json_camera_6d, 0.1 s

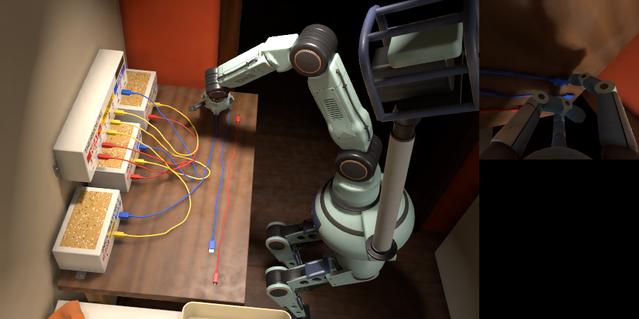R -80 -182 1637, -5 21 98, 7 -98 21, 38, tips 0 29 103, 23 13 147, -23 13 147. Base. Camera 1129, 7 -66 -74
{"arm": {"position": [-0.080, -0.182, 1.637], "rotation": [-0.996, -0.081, -0.031, 0.073, -0.975, 0.208], "gripper": 0.038, "thumb": [0.000, 0.029, 0.103], "index": [0.023, 0.013, 0.147], "middle": [-0.023, 0.013, 0.147]}, "base": [0.000, 0.000, 0.000]}

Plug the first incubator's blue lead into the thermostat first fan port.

{"arm": {"position": [-0.082, -0.172, 1.644], "rotation": [-0.995, -0.089, -0.033, 0.080, -0.975, 0.206], "gripper": 0.039, "thumb": [0.000, 0.029, 0.103], "index": [0.023, 0.013, 0.147], "middle": [-0.023, 0.013, 0.147]}, "base": [0.000, 0.000, 0.000]}
